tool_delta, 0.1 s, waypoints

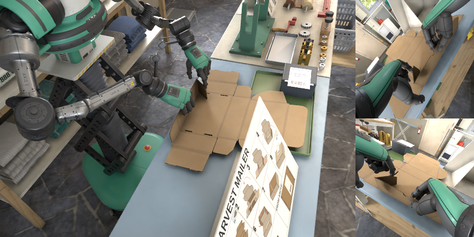R -34 728 756, 15 94 31, 96 -7 -27, 0, tips 17 39 123, 23 51 125, 4 50 124, -12 49 121, -28 50 109. L 14 721 879, 0 100 -1, -64 1 77, 49, tips 15 -3 124, 14 -91 125, 6 -44 74, -10 -40 66, -22 -39 60. Base. Camera 784, -6 73 69, 100 9 0

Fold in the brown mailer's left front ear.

R497500504499500501500t500529486i496482491m500492496r501496498l500500500 L510502500500500506499t500500500i500500500m500500500l500500500 B500500500
